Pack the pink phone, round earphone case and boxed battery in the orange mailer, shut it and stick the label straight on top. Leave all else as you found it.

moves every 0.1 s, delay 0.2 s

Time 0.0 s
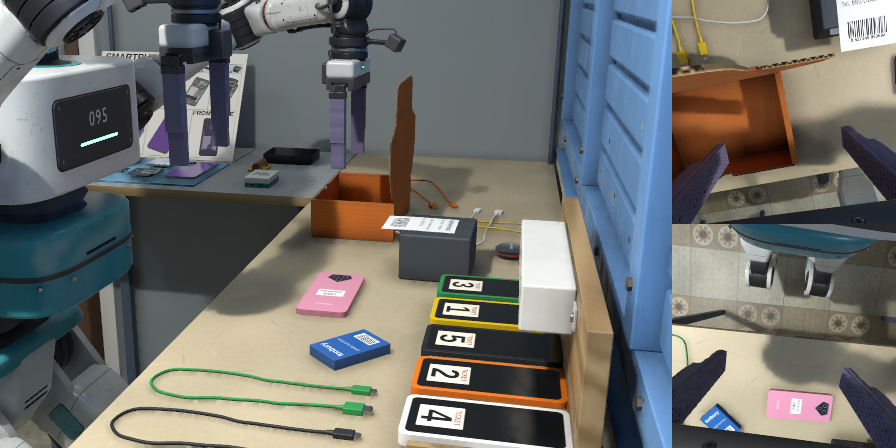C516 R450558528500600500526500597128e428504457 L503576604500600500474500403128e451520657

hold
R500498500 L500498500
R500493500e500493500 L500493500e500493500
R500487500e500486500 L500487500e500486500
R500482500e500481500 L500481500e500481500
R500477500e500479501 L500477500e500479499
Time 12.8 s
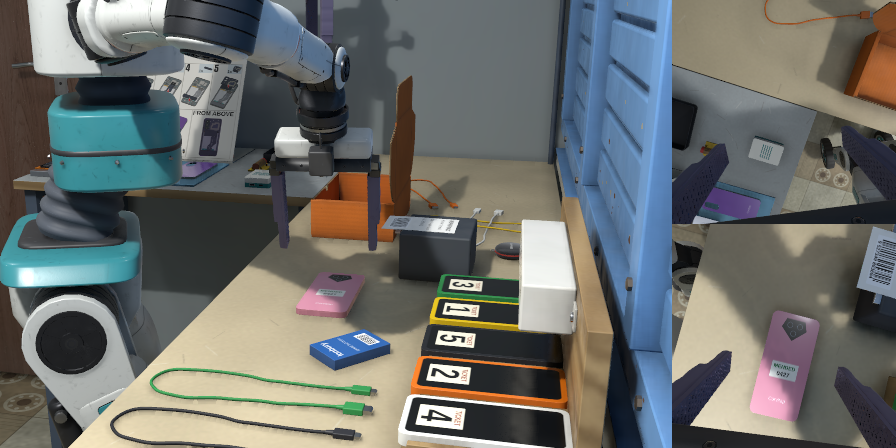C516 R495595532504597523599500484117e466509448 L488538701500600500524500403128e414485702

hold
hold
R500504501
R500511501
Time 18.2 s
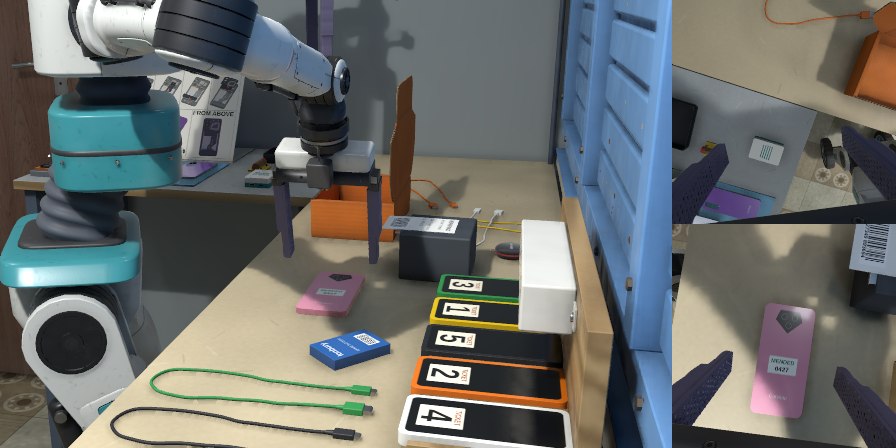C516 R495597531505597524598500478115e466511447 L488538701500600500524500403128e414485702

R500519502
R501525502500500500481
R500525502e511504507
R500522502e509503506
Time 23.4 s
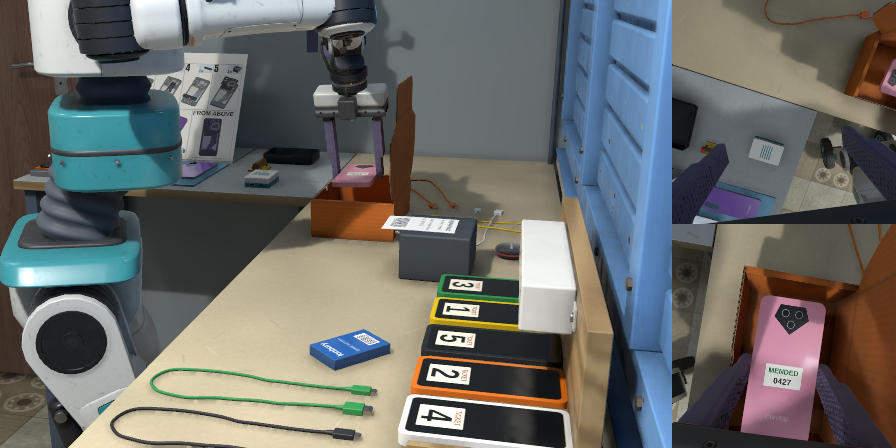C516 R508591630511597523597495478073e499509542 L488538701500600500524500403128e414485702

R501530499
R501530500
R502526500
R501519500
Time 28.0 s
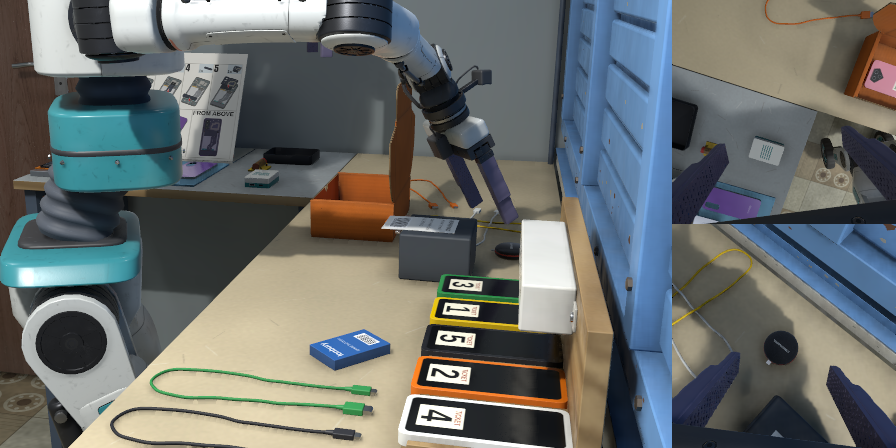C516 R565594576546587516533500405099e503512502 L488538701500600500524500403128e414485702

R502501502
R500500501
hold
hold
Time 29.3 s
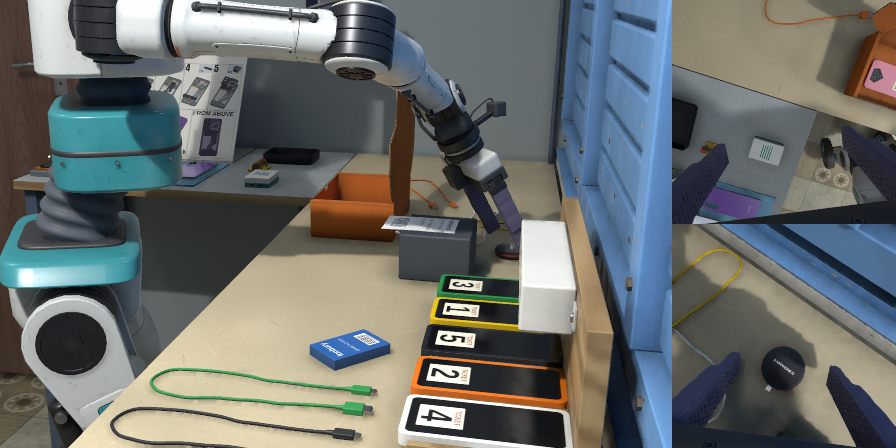C516 R571607578548586515530500404086e504520509 L488538701500600500524500403128e414485702

R501504500
hold
R500500500
R500500500500500500460
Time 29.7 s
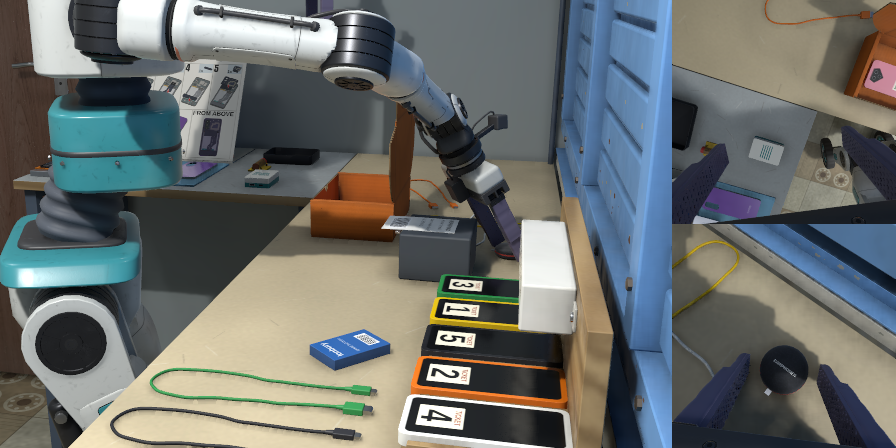C516 R572610579548586515530500404077e504522510 L488538701500600500524500403128e414485702

R500500500500500500460
R500500500500500500460
R500500500500500500460
R500500500500500500490
R500500500500500500490
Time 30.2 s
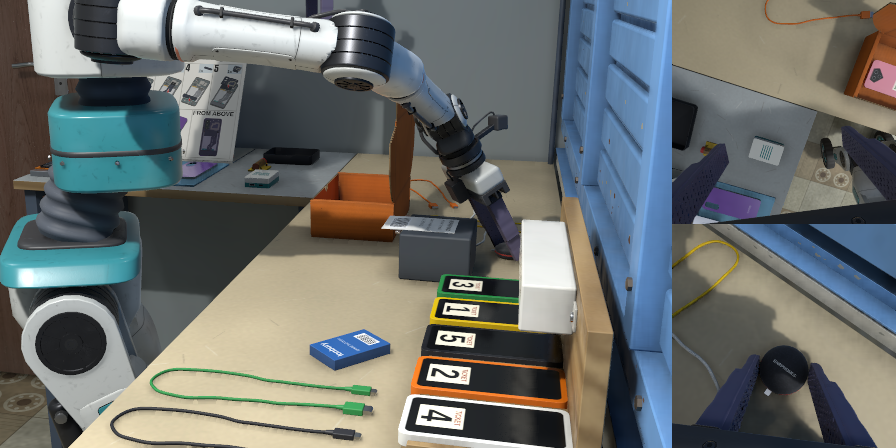C516 R572610579548586515530500404052e504522510 L488538701500600500524500403128e414485702

R500500500500500500490
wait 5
R500492500500499500500
R499482500500497500500
R496470500500495500500
R492460499500493500500
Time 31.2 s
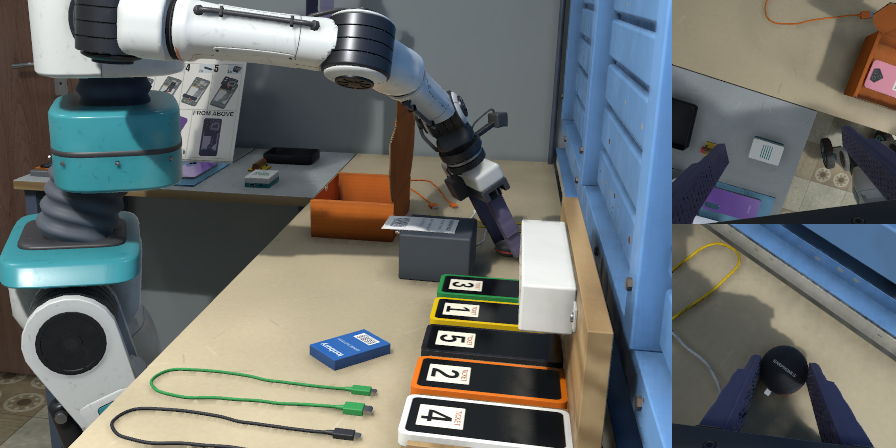C516 R571606579548586516532500405052e504520508 L488538701500600500524500403128e414485702

R486456497499492500500e497472478 Le500499500
R479457495499491500500e495471476
R472460493499491501500
R468463492500491501500
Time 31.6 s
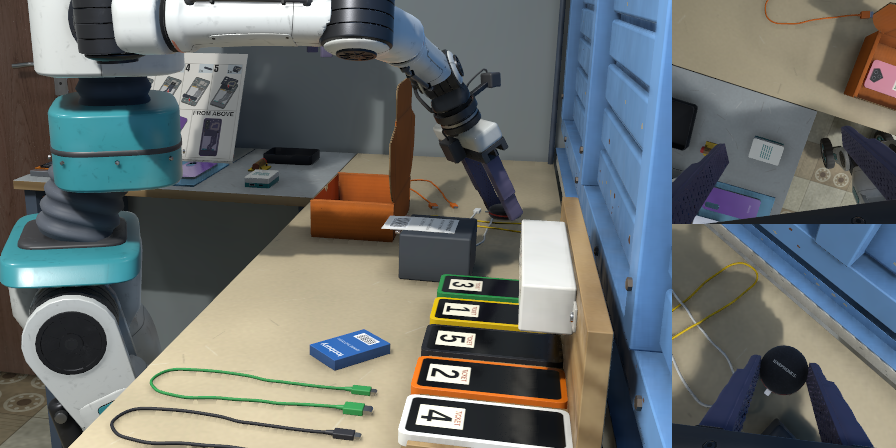C516 R565588578547586521543499410052e502508499 L488538701500600500524500403128e414485702

R465464491500491500500
R464465491499491500500
R463466492499491501500
R463466493500491501500e486482479
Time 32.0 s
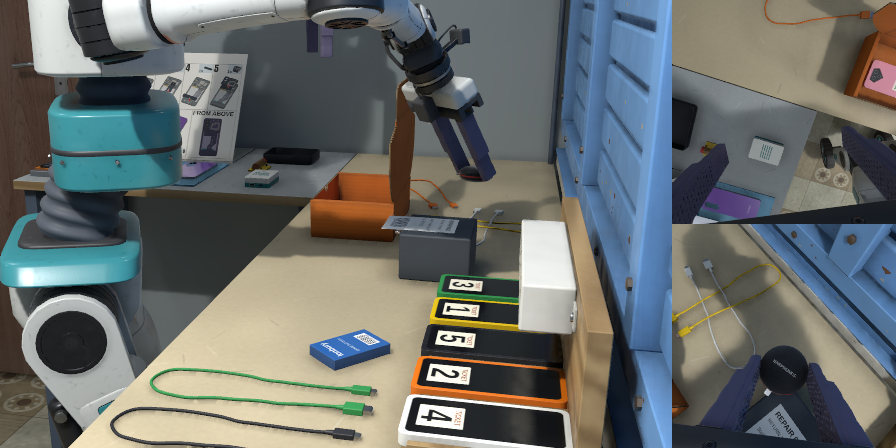C516 R550572574544586527555498416052e497500485 L488538701500600500524500403128e414485702

R461468495500491501500
R459471498499491500500
R457475504499492500500
R456480509499492501500
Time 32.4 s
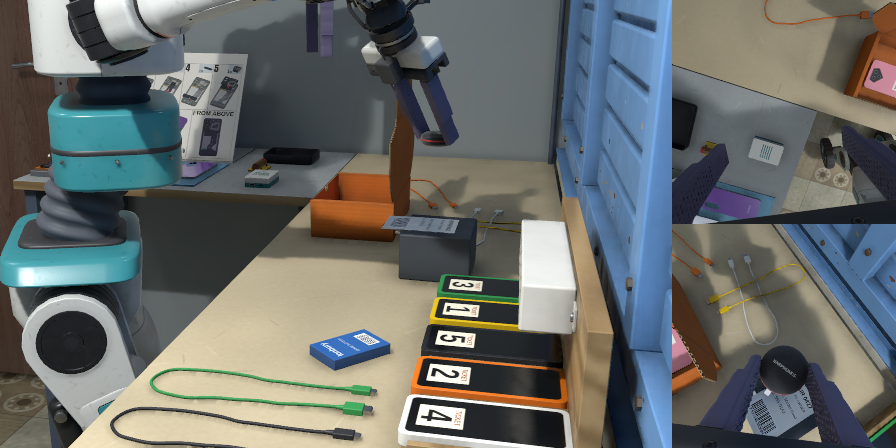C516 R533557572540586532566498425052e491493476 L488538701500600500524500403128e414485702

R455486516499491501500e499487506
R455492522500491500500e502485513
R459499528500491500500
R464506534500491501500
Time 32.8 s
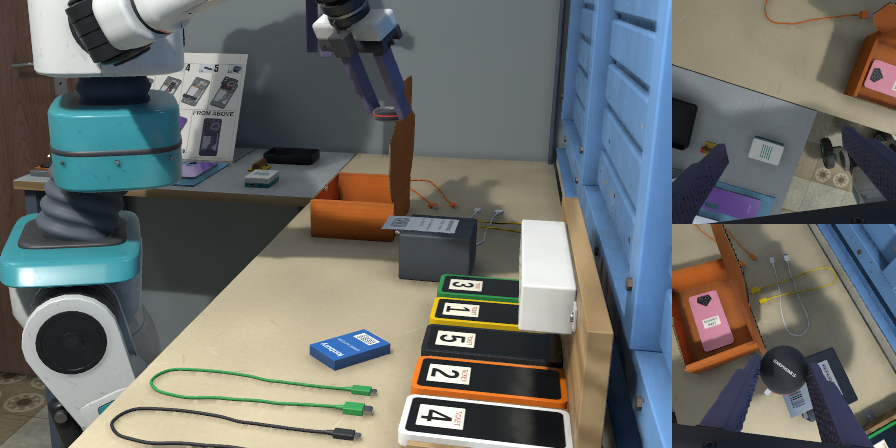C516 R514550578536586536575497434052e491488478 L488538701500600500524500403128e414485702

R474512539500491501500
R483516542500491500500
R492521544500491500500e514506542
R500524544500491499500e512510540
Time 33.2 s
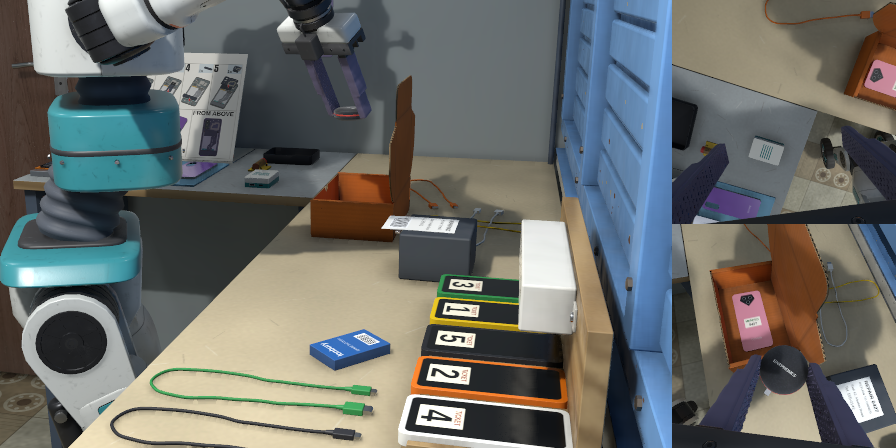C516 R501555594530586540583496444052e497486495 L488538701500600500524500403128e414485702

R506525543501491499500e510515537
R510525542501491500500
R512526542501491500500
R513526542500491499500
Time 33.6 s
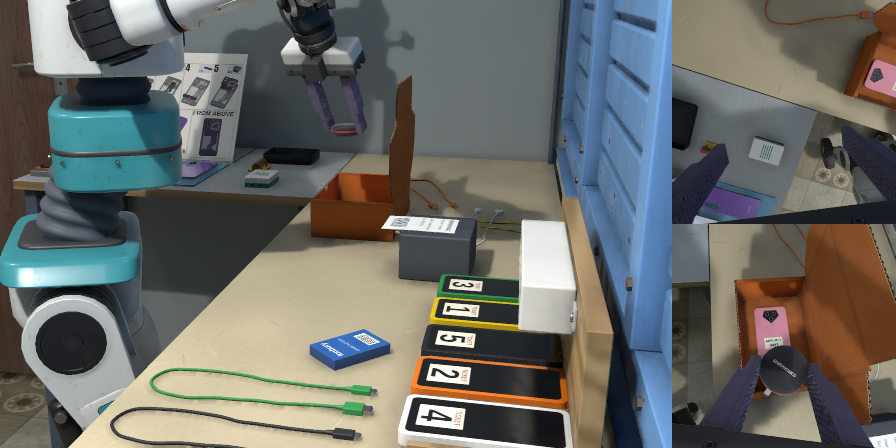C516 R503566614525587543590496456052e501492512 L488538701500600500524500403128e414485702

R513527541500491499500
R513527540501492499500
R512529536501492499500
R510529531501492499500
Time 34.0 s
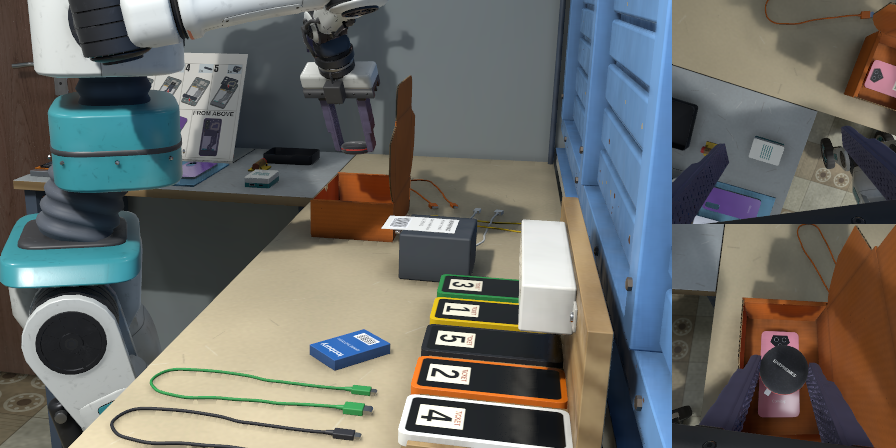C516 R508578632519587546595496469052e502503528 L488538701500600500524500403128e414485702

R507523521501494499500
R505517510500497499500
R503509503500498499500
hold
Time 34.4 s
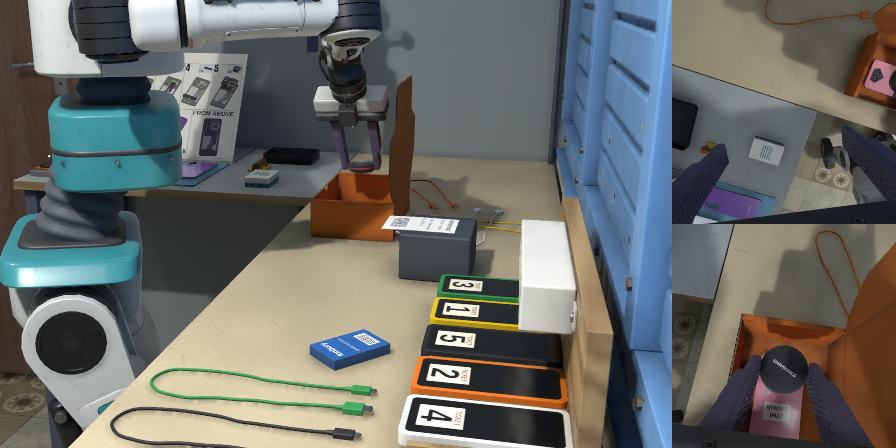C516 R511589642515587548597495478052e501511537 L488538701500600500524500403128e414485702

R501500500
hold
R500501500
R500505500
R500512500
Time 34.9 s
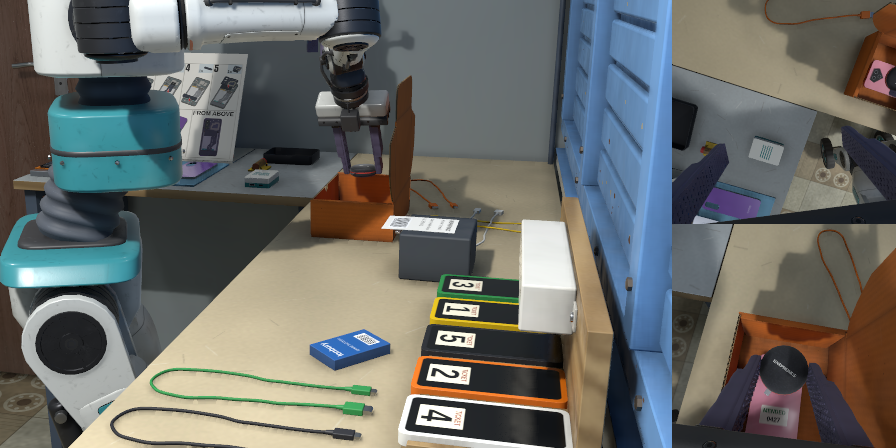C516 R511589642515586548597495478052e501512537 L488538701500600500524500403128e414485702

R501521500e499509502
R502529499e498512504
R502530499e498516504 Le500500500
R501526499
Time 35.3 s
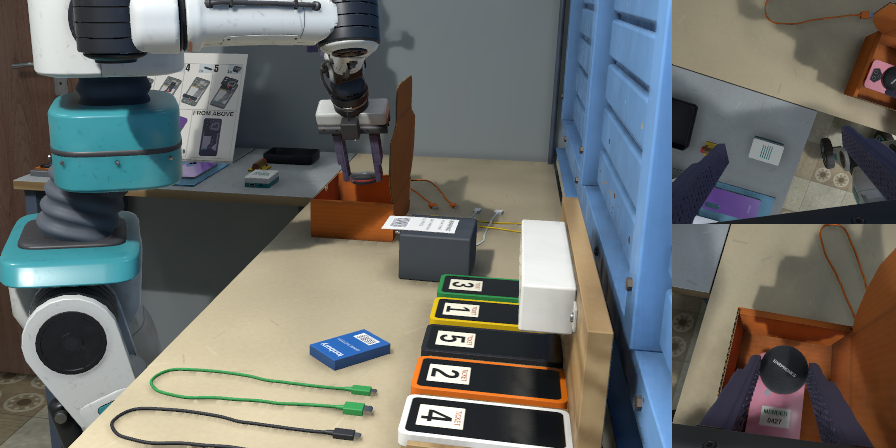C516 R511596642515587548597495478052e500516538 L488538701500600500524500403128e414484702

R501518500
R501508500500500500512
R500503500
hold
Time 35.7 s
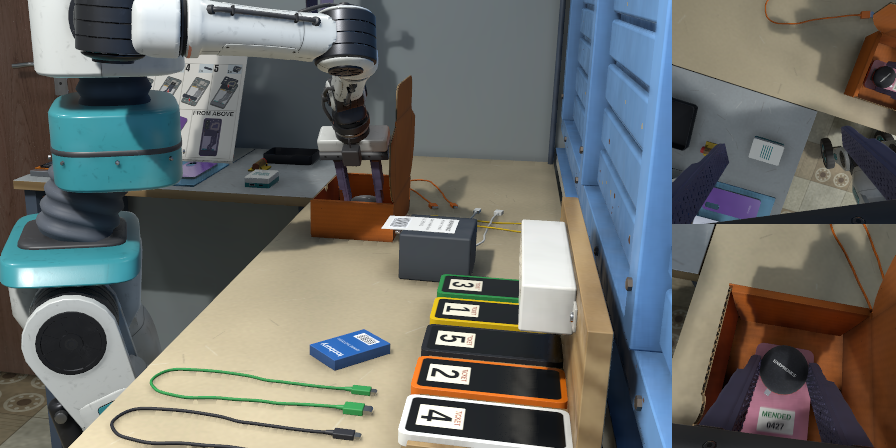C516 R512606642515586548597495478052e500521539 L488538701500600500524500403128e414485702

hold
hold
hold
hold
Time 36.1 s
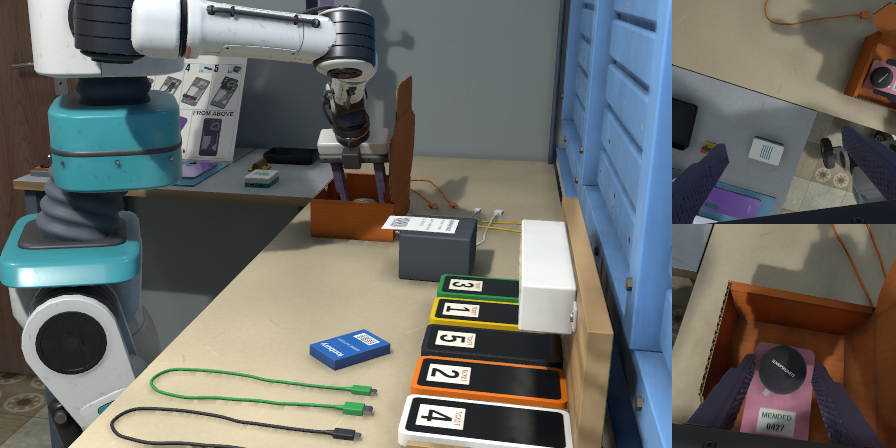C516 R512606642515587548597495478064e500521539 L488538701500600500524500403128e414485702

hold
R500492500
R500482499
R500470499500501500500
R499461496499502501500
R496460488498504502500
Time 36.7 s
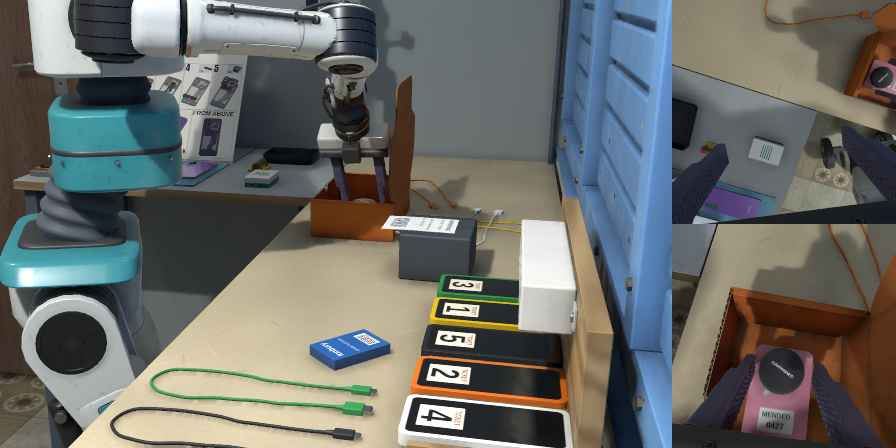C516 R512601642516586548597495478064e500517538 L488538701500600500524500403128e414485702

R492467478497505503535
R488479465496506503500e504475476
R485489456496507503500
R484496451496507504500
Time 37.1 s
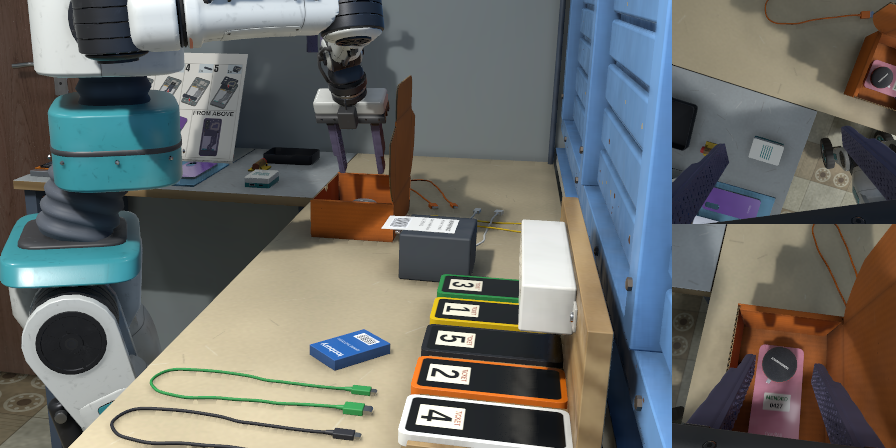C516 R509585635516588544596497472064e502506530 L488538701500600500524500403128e414485702

R484500449496506504500
R486502448495506504500
R489503448495507504500
R493504447495507504500e496493462
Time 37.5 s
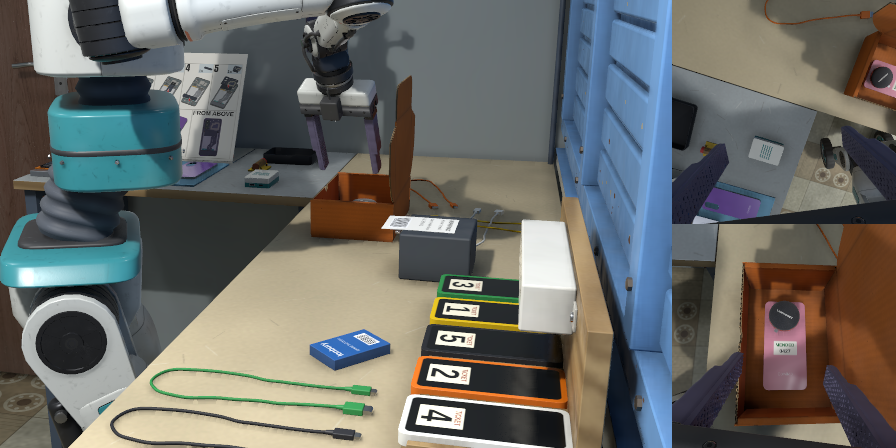C516 R502583613516591538593499463099e503501514 L488538701500600500524500403128e414485702

R495505447496507504500e494495459
R497506446496507503500e491496459
R499507446495506503500
R500507447495506504500
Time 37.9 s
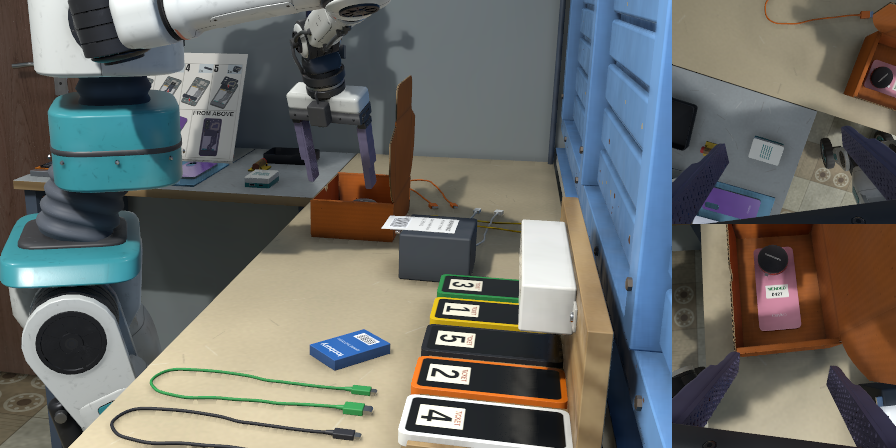C516 R500584590515594531588502453099e501498496 L488538701500600500524500403128e414485702

R500507447495507504500
R501507446495507504500
R501507447496507504500e476503459
R501507447496507503500e473503461
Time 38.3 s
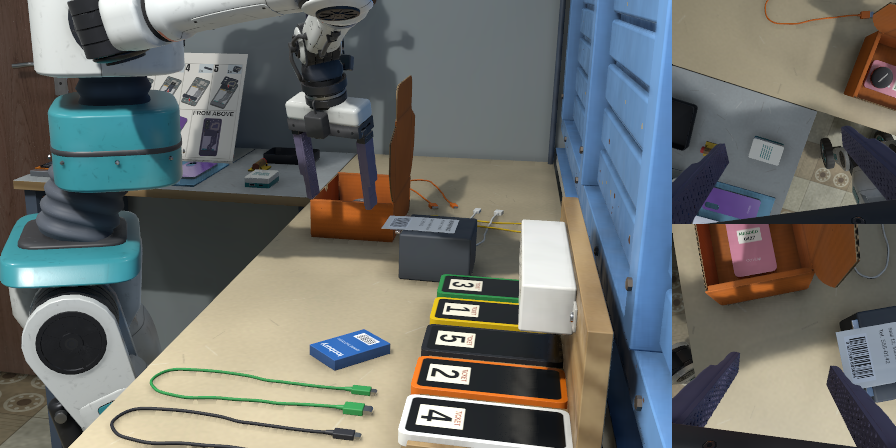C516 R500587566513596524583502444099e493500476 L488538701500600500524500403128e414485702

R501506447495507503500
R501506447495506503500
R502506448495506503500
R501506448496507503500
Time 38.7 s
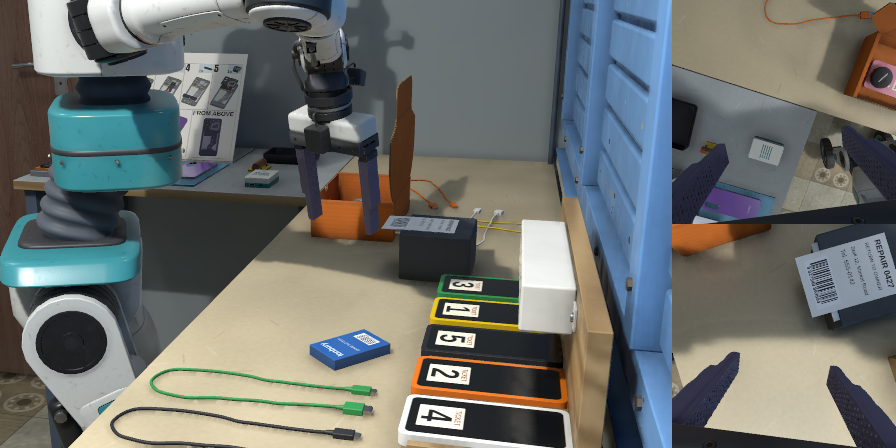C516 R500590543510598517577503436099e479503458 L488538701500600500524500403128e414485702

R501506447496507504500
R501506447495507504500
R502506448495507503500
R502506448495507503500
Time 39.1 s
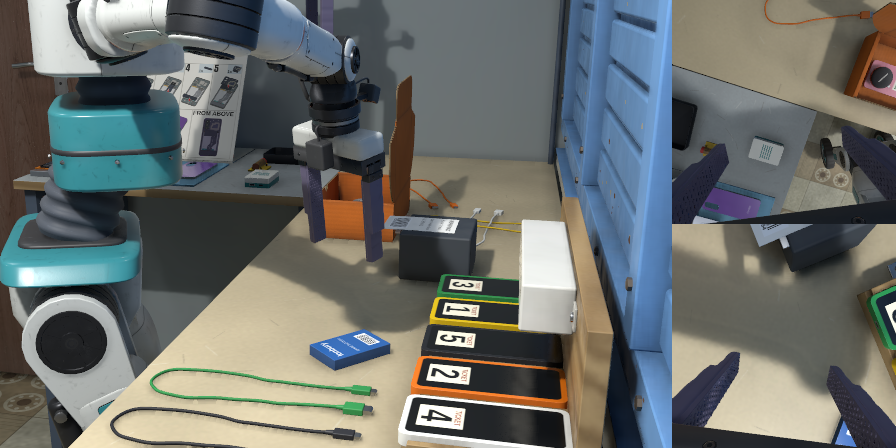C516 R501593517506599510569503427099e462510445 L488538701500600500524500403128e414485702

R502505447495507503500
R501505449496506503500
R501505454496506503500
R501504465496504502500
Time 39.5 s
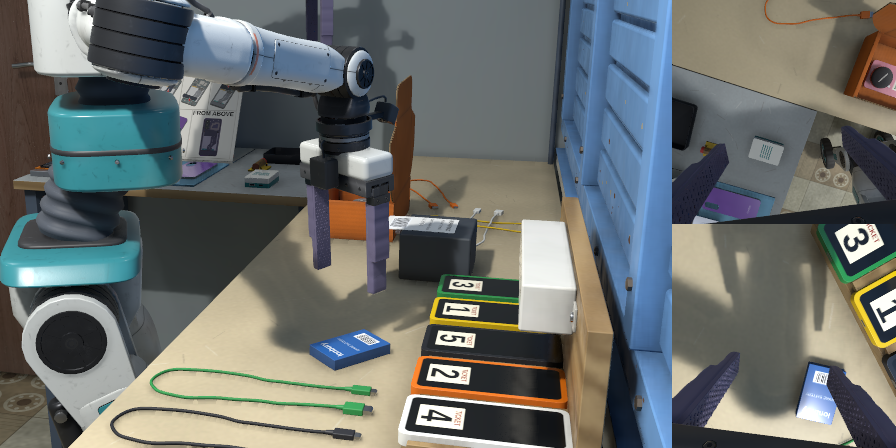C516 R501595496503600504562502421099e447515439 L488538701500600500524500403128e414485702

R501502478497503501500
R501501489
hold
hold
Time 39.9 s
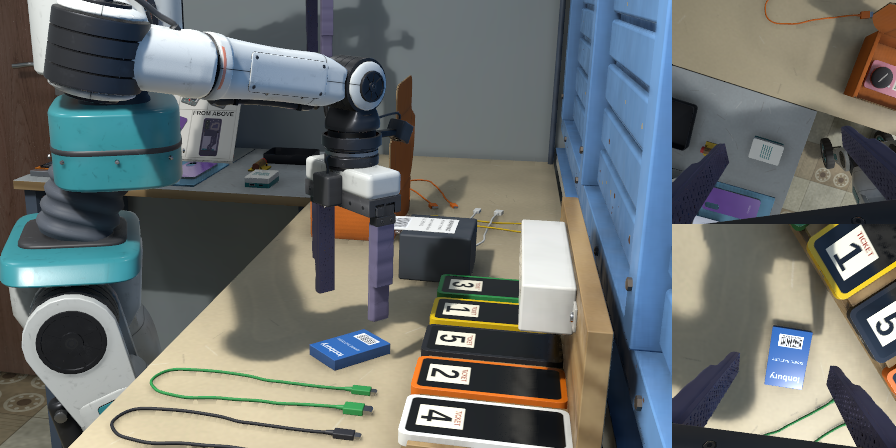C516 R502596483500600501557500418099e442516438 L488538701500600500524500403128e414485702

hold
R500505500
R499511500
R499519500
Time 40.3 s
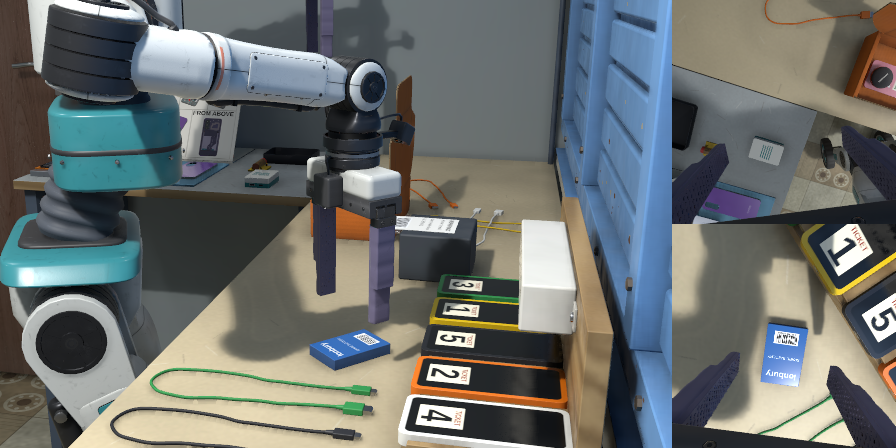C516 R502597483500600500557500418099e442516438 L488538701500600500524500403128e414485702

R499524499500500500478
R499524499
R499521500
R500515500
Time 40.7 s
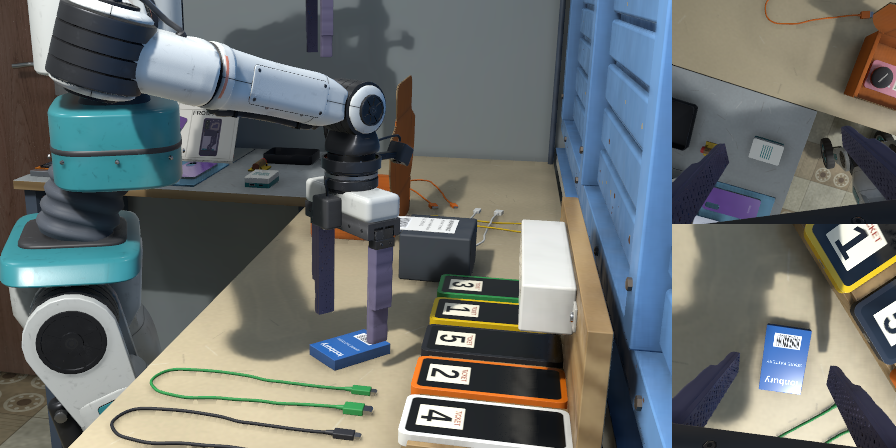C516 R501605482500600500557500418099e445516439 L488538701500600500524500403128e414485702

R500509500
hold
hold
R500500500500500500460
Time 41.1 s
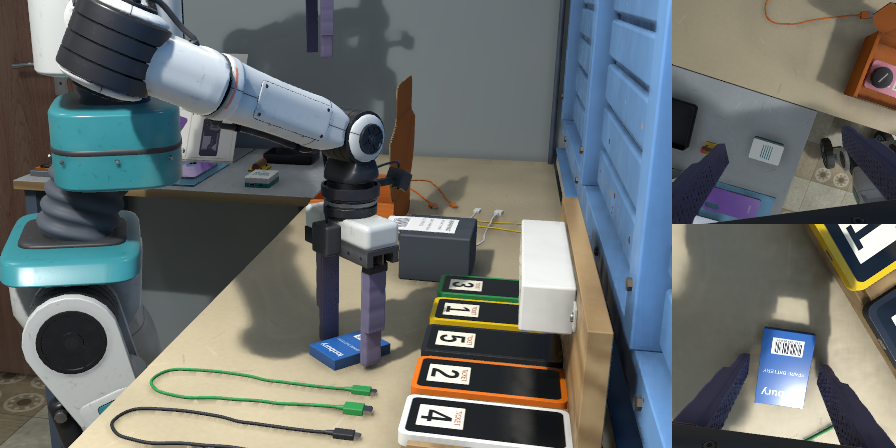C516 R501611482500600500557500418077e446515439 L488538701500600500524500403128e414485702

R501500500500500500460
R500500500500500500460
R500500500500500500490
R500500500500500500490
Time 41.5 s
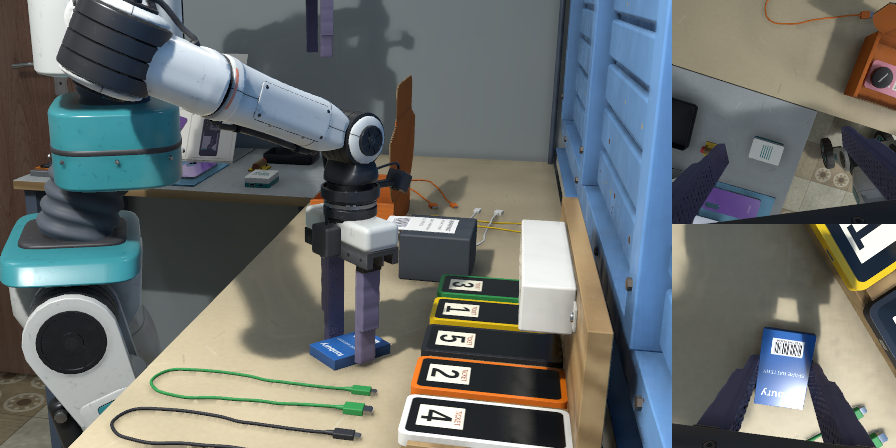C516 R501611482500600500557500418054e446515439 L488538701500600500524500403128e414485702

R500500500500500500490
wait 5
R500492501500499500500
R500483502500498500500
R500472508500496500500
R500464515500494500500
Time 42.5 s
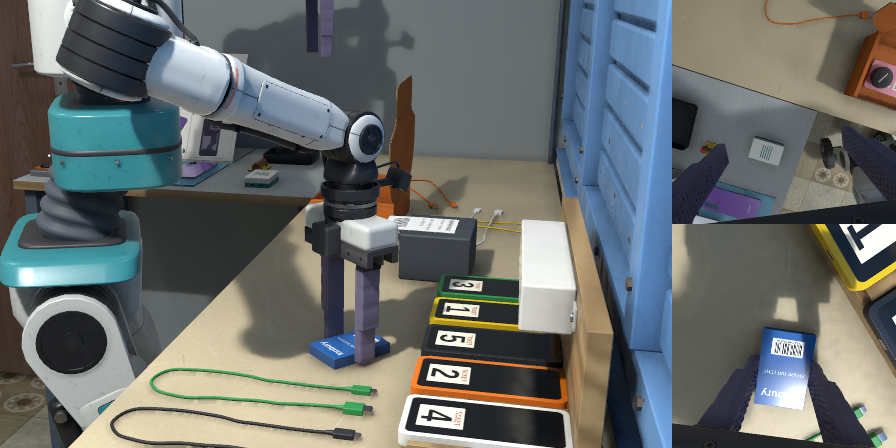C516 R501609483500600500558500418054e445515439 L488538701500600500524500403128e414485702

R499467527500493500500
R499475538499493500500
R499484546499493500500
R499491551500493500500
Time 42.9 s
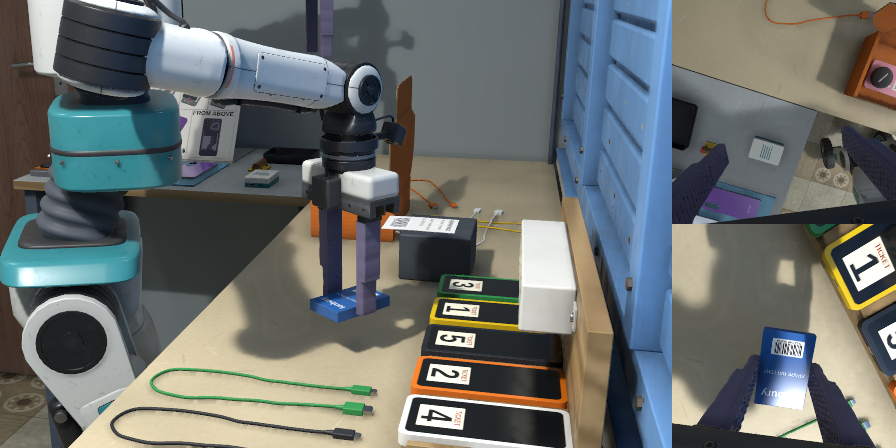C516 R501595492501600500565499424054e450514440 L488538701500600500524500403128e414485702

R498495553501493500500e545487522
R499495552501493499500e546485528
R499495552500493499500
R498495553500493500500
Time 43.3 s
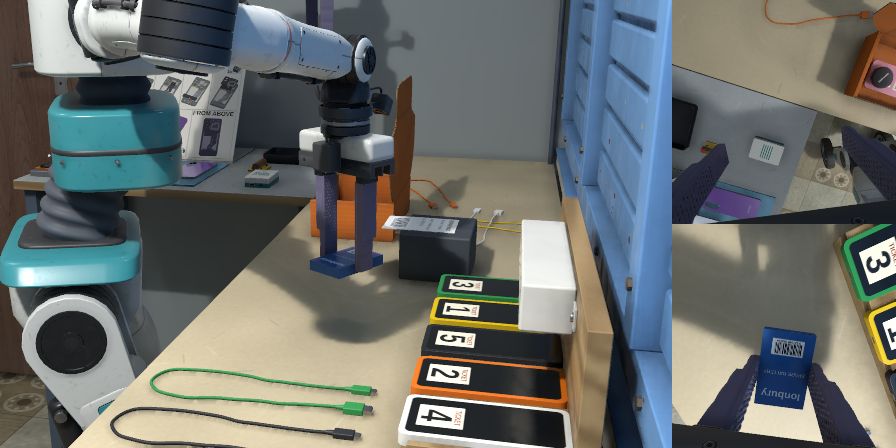C516 R500591514501600499573498431054e470508450 L488538701500600500524500403128e414484702

R498495553501493500500
R499496552501492500500
R499496552501492500500e533492548
R499495553501493499500e528490548
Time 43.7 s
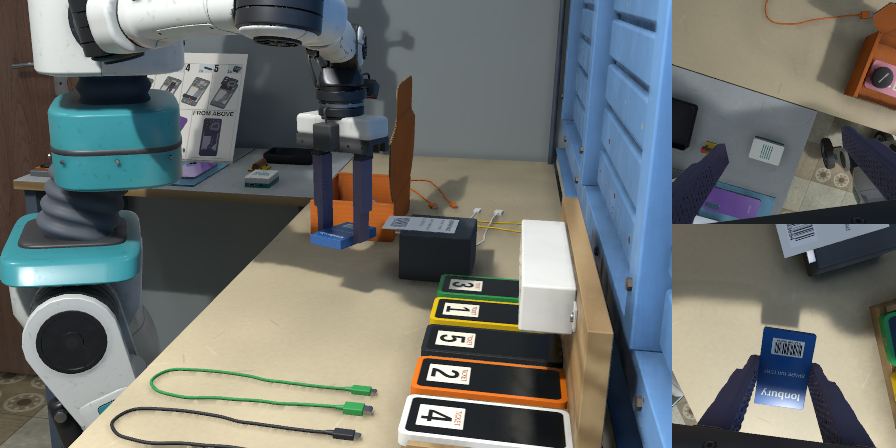C516 R499589537502600498580497440054e489504469 L488538701500600500524500403128e414485702

R498495552500493499500
R498495552500493499500
R499495553501493499500
R499495552501493500500
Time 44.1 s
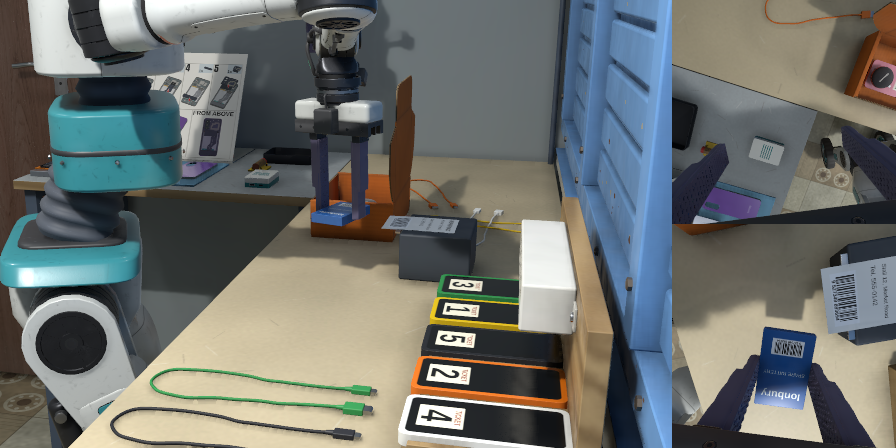C516 R499587561503600498586497449054e500501492 L488538701500600500524500403128e414485702

R499495552501493500500
R501495553501493499500
R502496552500493499500e500500549
R504497552500492499500e496500549
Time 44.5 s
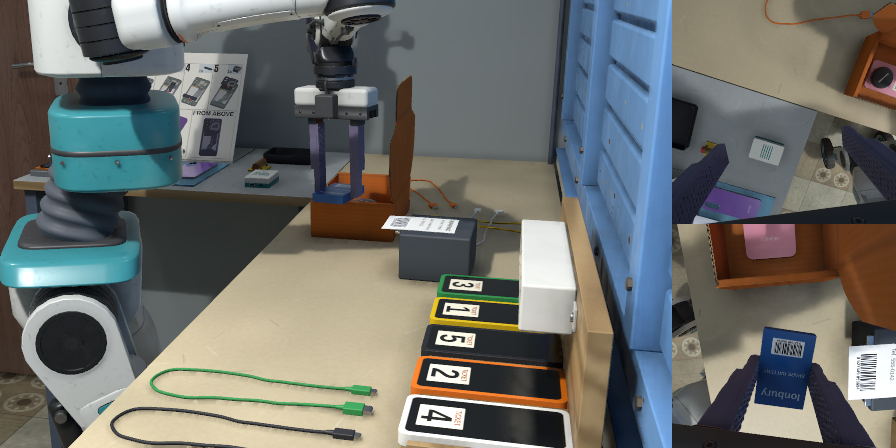C516 R498585584503600498591496459054e503502515 L488538701500600500524500403128e414485702

R509499551501492499500e493502547
R513500550501493499500e491508544
R515504545501493499500e489510542
R515509539501494499500
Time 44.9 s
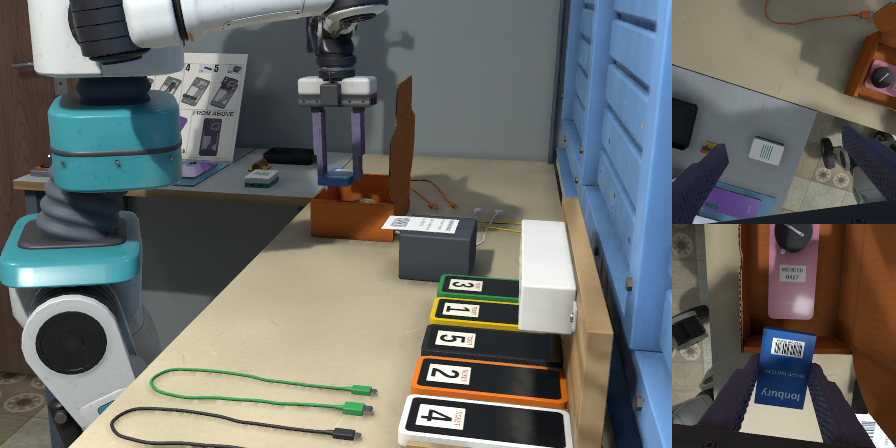C516 R501584607504600498595496469054e500504537 L488538701500600500524500403128e414485702

R513512527501495498500
R509511514
R505506505500499499500
hold
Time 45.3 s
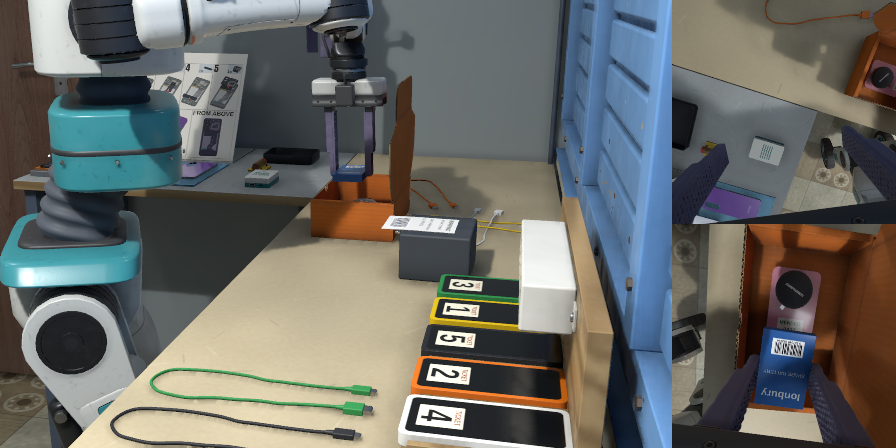C516 R506588622505600499597495477054e496508549 L488538701500600500524500403128e414485702

hold
hold
hold
hold
R501500499
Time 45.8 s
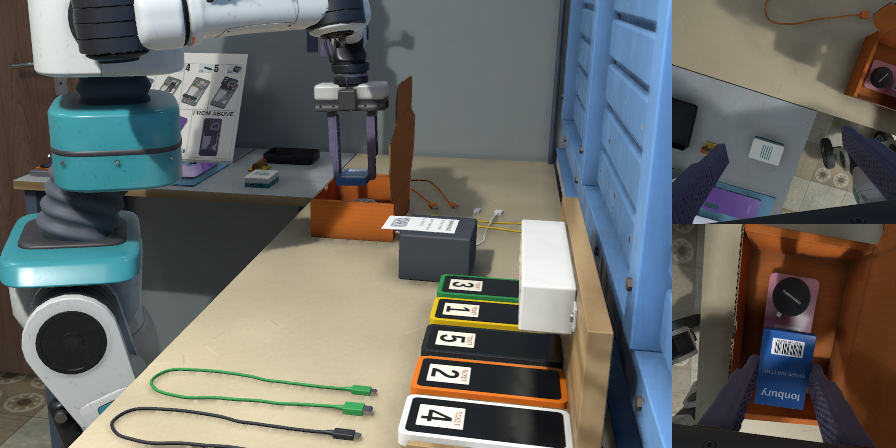C516 R506589623505600499597495478054e496509550 L488538701500600500524500403128e414485702

hold
hold
hold
R500504500
R500509500
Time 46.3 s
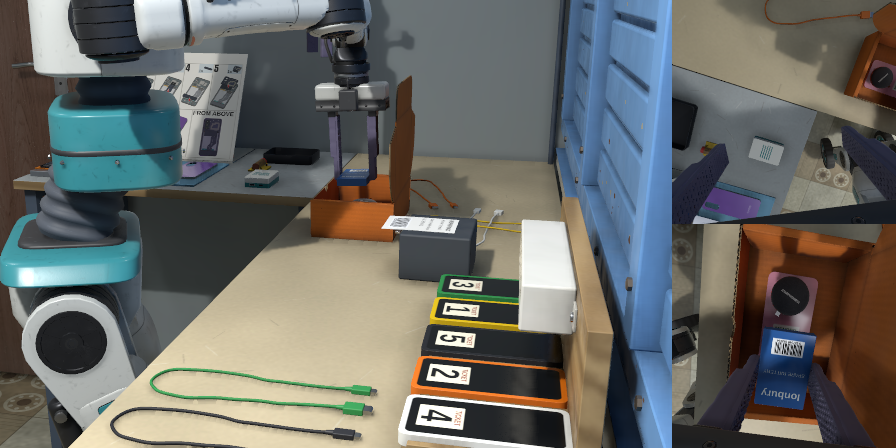C516 R507589622505600499597495478054e496509549 L488538701500600500524500403128e414485702

R501517500
R501524500
R501527500
R501527500
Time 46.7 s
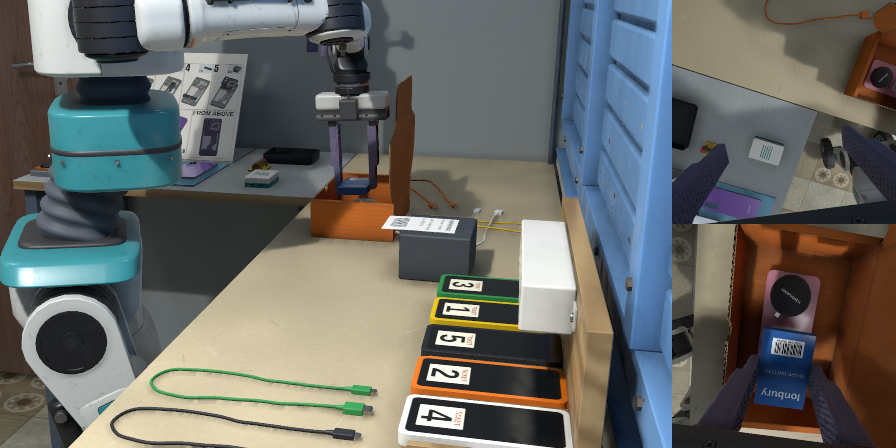C516 R507596622505600498597495478054e496513550 L488538701500600500524500403128e414485702

R501523500
R501518500
R501511500
R500505500501500500511
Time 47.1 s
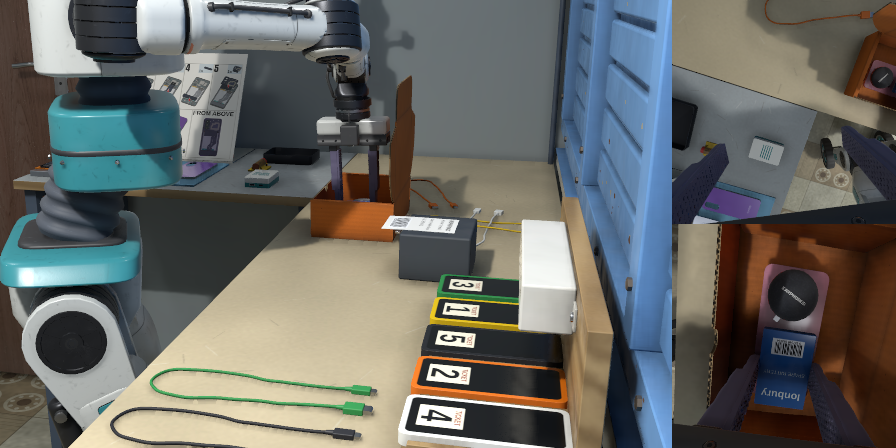C516 R507607622505600498597495478054e495519551 L488538701500600500524500403128e414485702

R500502500
hold
hold
hold
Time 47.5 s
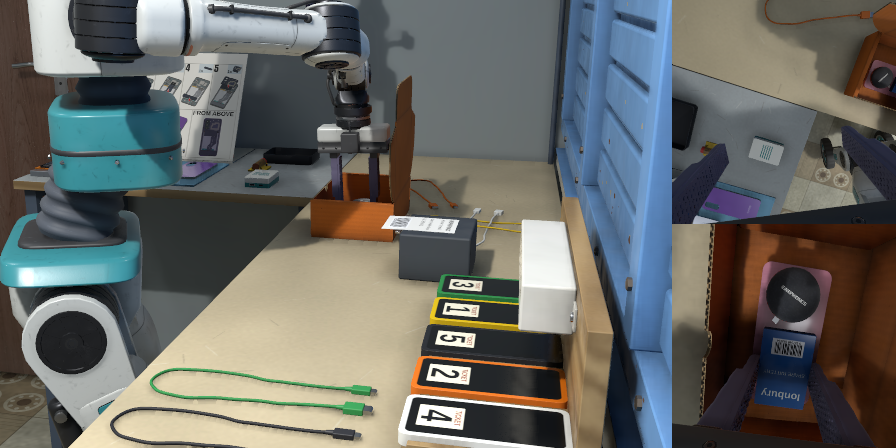C516 R508608622505600499597495478065e495519551 L488538701500600500524500403128e414485702

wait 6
R499500501
hold
R500500500
hold
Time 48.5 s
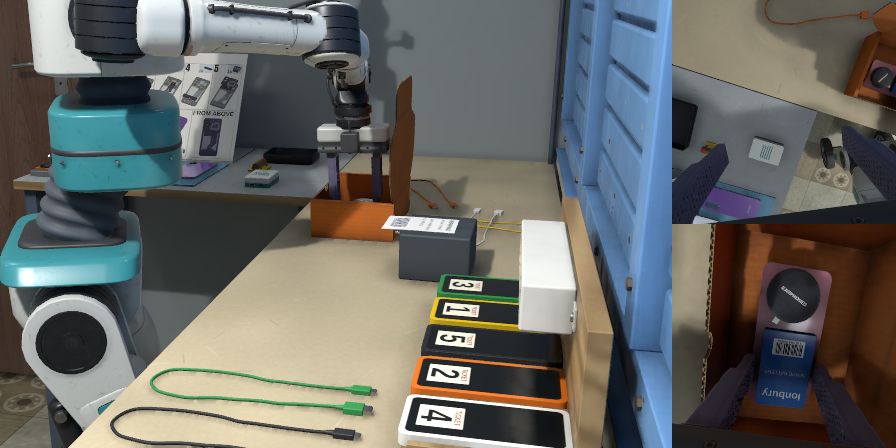C516 R507608622505600499597495478065e495519551 L488538701500600500524500403128e414485702

R500499500 L501500500500500500460
R500492500 L505501498500497500460
R500483500 L511503494500494500460
R500470500 L519505490500490500460
R500458500500499500475 L527507488500487500460
R500452500 L531507486500485500460
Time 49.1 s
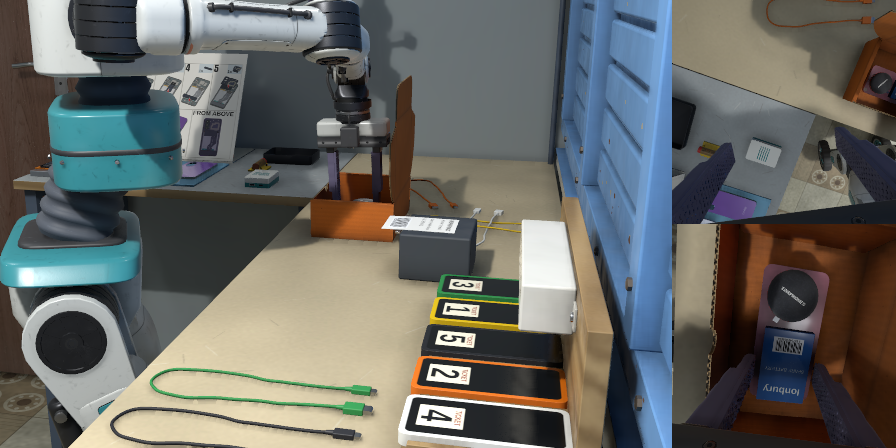C516 R507603622505600499597495478065e495515550 L492539700500600500530500405092e419483700

R500450499499500501500 L533508484500483500460
R500448500 L533508484500483499500
R500448500500500501500 L533508485500483499500
R500449500 L533508485500483499500
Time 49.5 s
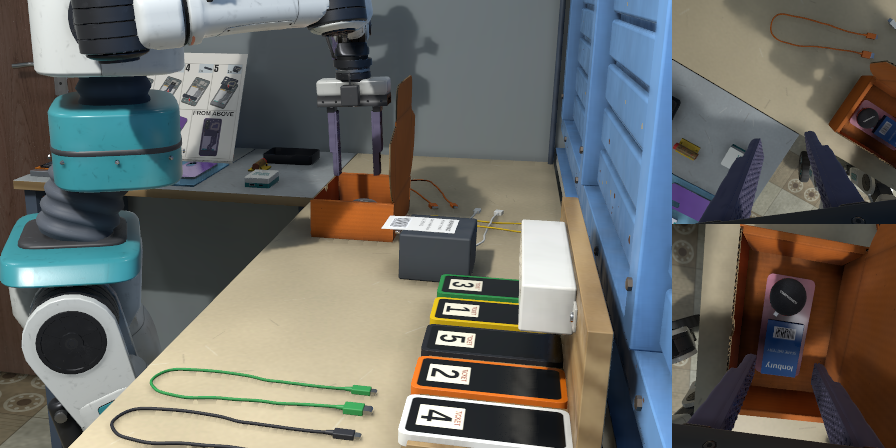C516 R507581622505600499597495478042e496503549 L506542693499600500552500415040e433482694

R500449499500500501500 L533508484500483500500
R500449498 L533509483500484500500
R502450494 L532510482501484499500
R505453487500500501500 L530510481501483499500
